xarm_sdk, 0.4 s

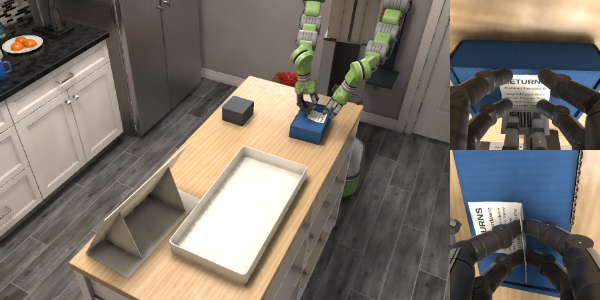R 634 -82 980, 3 24 -97, -9 -97 -24, 0, tips 18 -7 146, 18 3 146, -18 5 147, -18 -5 147. L 640 11 990, -4 -37 -93, 100 -10 -1, 25, tips 19 20 147, 18 -20 147, -18 -21 147, -18 21 147. Base. Camera 2332 128 2133, -72 -26 -64, -34 94 -1
right.set_servo_cartesian([633.8, -82.5, 980.3, -166.1, -0.1, -5.6])
right.set_gripper_position(0)
right.move_thumb(18.0, -7.2, 145.6)
right.move_index(18.4, 3.4, 146.1)
right.move_middle(-18.4, 5.2, 146.7)
right.move_ring(-18.4, -5.2, 146.6)
left.set_servo_cartesian([640.4, 11.1, 989.6, -179.4, 22.0, 84.7])
left.set_gripper_position(167)
left.move_thumb(18.7, 20.4, 146.7)
left.move_index(18.4, -20.4, 146.8)
left.move_middle(-18.4, -20.7, 146.7)
left.move_ring(-18.4, 20.9, 146.7)
base.move(0.0, 0.0, 0.0)

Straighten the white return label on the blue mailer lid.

right.set_servo_cartesian([633.8, -82.8, 980.3, -166.1, -0.1, -5.6])
right.move_thumb(18.1, 7.1, 138.4)
right.move_index(18.4, -19.5, 133.0)
right.move_middle(-19.4, -19.7, 132.7)
right.move_ring(-18.4, 20.4, 131.7)
left.set_servo_cartesian([636.0, -25.9, 966.5, -179.6, 22.2, 84.7])
left.set_gripper_position(170)
left.move_thumb(18.7, 20.6, 146.7)
left.move_index(18.4, -20.7, 146.9)
left.move_middle(-18.4, -21.0, 146.8)
left.move_ring(-18.4, 21.3, 146.9)
base.move(-0.2, -0.1, 0.0)
